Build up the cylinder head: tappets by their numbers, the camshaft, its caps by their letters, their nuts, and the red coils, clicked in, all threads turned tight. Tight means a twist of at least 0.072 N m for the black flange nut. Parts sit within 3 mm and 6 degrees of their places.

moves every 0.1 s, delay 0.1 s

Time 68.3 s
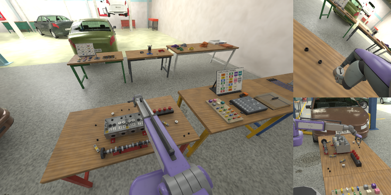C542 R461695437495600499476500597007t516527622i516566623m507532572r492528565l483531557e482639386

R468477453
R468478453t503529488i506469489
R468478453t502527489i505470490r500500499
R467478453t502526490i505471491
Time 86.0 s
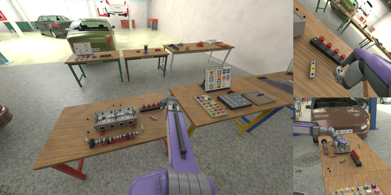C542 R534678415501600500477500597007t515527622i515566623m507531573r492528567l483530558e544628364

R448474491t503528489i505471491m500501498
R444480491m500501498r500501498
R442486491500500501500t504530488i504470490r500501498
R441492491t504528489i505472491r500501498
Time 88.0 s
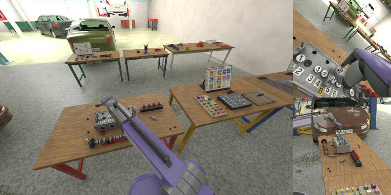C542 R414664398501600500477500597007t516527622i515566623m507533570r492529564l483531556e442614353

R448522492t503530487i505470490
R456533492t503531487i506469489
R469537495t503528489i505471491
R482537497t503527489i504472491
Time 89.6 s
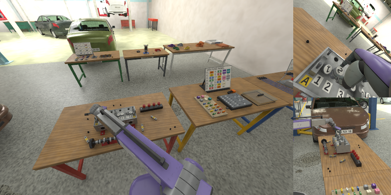C542 R394683395500600500477500597007t516527622i515566623m507533570r492529564l483531556e424630352

Rt504533486i506468489
R501499499t504533485i505467488
R501501499
R501504498499500500500t504531487i506468489
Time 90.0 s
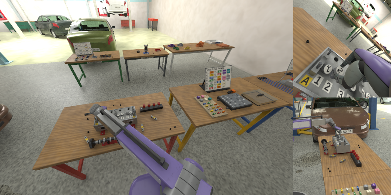C542 R394683395500600500477500597007t516527622i517566623m507533570r492529564l483531556e424630352

R501509498t504529488i504469489
R501514499t503527489i504471490
R501515500t503526490i505473492
R501513500t502525490i504474492
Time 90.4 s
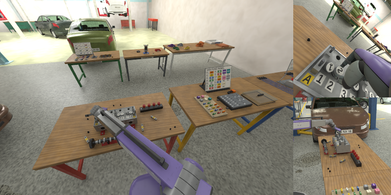C542 R394688394500600499477501597007t516527622i515566623m507533570r492529564l483531556e424633352

R501508499t503529488i504470490
R500503499t506528488
Ri505471490
Rt505527489
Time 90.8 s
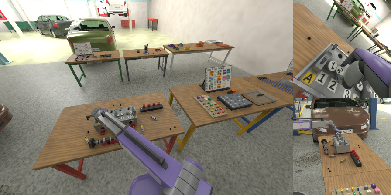C542 R394691394500600499477501597007t515527622i515566623m507533570r492529564l483531556e423637352

hold
Rt502515496i500484497r500500499
R500499499500502500500t501500500i498499500r500500499
Rt500499500i499500500r499500500
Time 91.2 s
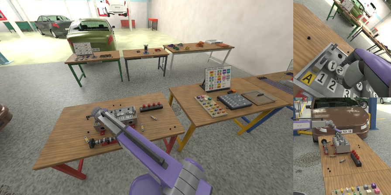C542 R394691394500600499477501597008t515527622i517567623m507533570r492529564l483531556e423637352

R501498500500500500500i499501500r499500500
R502498499500498501500t501500499i499501500r500500499
Ri499501500r500500499
Rt501496500i500505500m500500501r500500501l500500501
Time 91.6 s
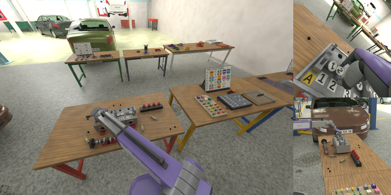C542 R394690394500600499477501597011t515525622i515569623m507533570r492529565l483531557e423636352

R501498500t500492500i500509500m500502505r500500505l500500502
R500491500t500491500i500511499m500501510r499501509l500500508
R500480499501500501500t500492500i500509499m500500509l500500508
R499474497502500505500m499502509r499502508l499501510
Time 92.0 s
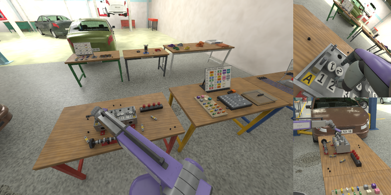C542 R394688394499600499477500597023t515517622i515578623m507534577r492529571l483531561e424636352

R498477494503501510500i500502500m499502507r500501503l500500505
R497485491505501515500m500503506r500501503l500500504
R496492490506501517500m500501503l500501502
R496497491505501516500m500501502l500501502
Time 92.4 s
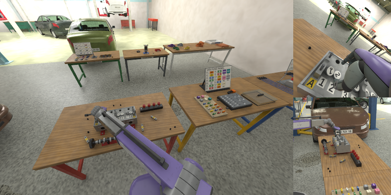C542 R391681392482598506479490597030t515514622i515582623m506536586r491531577l482531568e430632346

R496500493504501513500r500500501
R498500495503501509500l500501502
hold
hold
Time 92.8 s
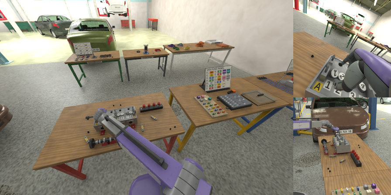C542 R389681390469595510481483597030t515514622i515582623m506536587r491531578l482532570e433635343

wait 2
R497505502
R493510503
R493515503
R496515502
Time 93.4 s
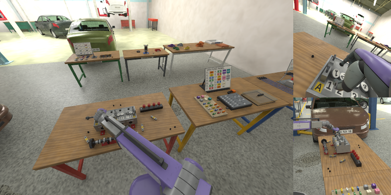C542 R387684391469595510482484597030t515514622i515582623m506536587r491531579l482532570e431638344

R499514501
R500511500
R501505499
R501501499
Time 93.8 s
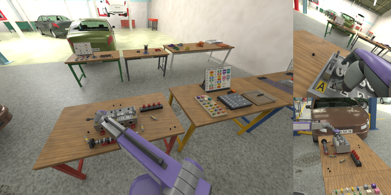C542 R387689391469595510482484597030t515514622i515582623m506536587r491531579l482532570e430643344

hold
hold
R501499500500502500500t499502500i499494500
Rt499505500i499490500
Rt500509500i500488500
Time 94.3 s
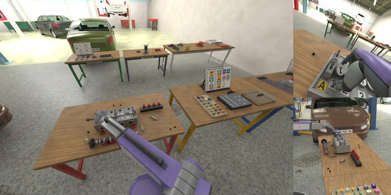C542 R387689391470595510482484597029t515514622i515581623m506536587r491531579l482532570e430643344

R501499500501499500500t500509501i501488500
R501499500501498500500i501491500
Rt500505500i500499500
R501500499i500503500
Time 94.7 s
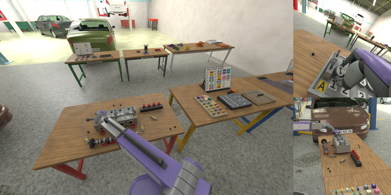C542 R387689391470595511482483597013t515524622i515568623m506536587r491531579l482532570e430643344

Rt500501500i500498500
Rt501511497i502483497m500499498r500500497l501500499
Rt502522492i504470492m500498496r500499496l501499496
Rt503531487i506464487m500498496r500499496l502499496
